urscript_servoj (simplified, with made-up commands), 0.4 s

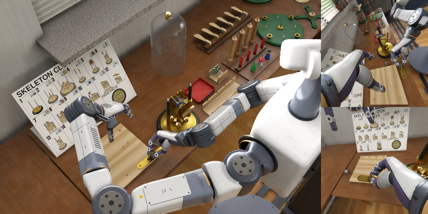R joints 41 1 -84 104 -6 -75 120, 409 237 139, 11 70 -70, 99 -15 0, 2, tips 15 39 123, 23 55 125, 6 56 125, -10 43 56, -22 42 51. L joints 94 66 -93 92 126 -74 -50, 504 293 285, -17 -5 -98, -26 96 0, 96, tips 15 11 123, 23 -103 125, 6 -106 125, -10 -41 66, -21 -39 60. Torso joints 718. Base. Camera -87 645 1322, 43 -40 -81, -70 -71 -2
right: servoj([0.7166, 0.0093, -1.4680, 1.8155, -0.0998, -1.3026, 2.0897])
right: rq_move(251)
right: set_thumb([0.015, 0.039, 0.123])
right: set_index([0.023, 0.055, 0.125])
right: set_middle([0.006, 0.056, 0.125])
right: set_ring([-0.010, 0.043, 0.056])
right: set_little([-0.022, 0.042, 0.051])
left: servoj([1.6426, 1.1502, -1.6191, 1.6004, 2.2041, -1.2904, -0.8769])
left: rq_move(0)
left: set_thumb([0.015, 0.011, 0.123])
left: set_index([0.023, -0.103, 0.125])
left: set_middle([0.006, -0.106, 0.125])
left: set_ring([-0.010, -0.041, 0.066])
left: set_little([-0.021, -0.039, 0.060])
set_torso([0.718])
set_base([0.000, 0.000, 0.0000])

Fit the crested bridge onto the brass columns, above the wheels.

right: servoj([0.8240, 0.1087, -1.3283, 2.0547, 0.0766, -1.4693, 2.0042])
right: rq_move(255)
right: set_thumb([0.017, 0.049, 0.119])
right: set_index([0.022, 0.049, 0.123])
right: set_middle([0.005, 0.052, 0.122])
right: set_ring([-0.010, 0.043, 0.055])
right: set_little([-0.021, 0.041, 0.052])
left: servoj([1.6439, 1.1506, -1.6187, 1.6015, 2.2037, -1.2911, -0.8753])
left: set_index([0.023, -0.106, 0.124])
left: set_ring([-0.010, -0.041, 0.065])
left: set_little([-0.021, -0.039, 0.059])
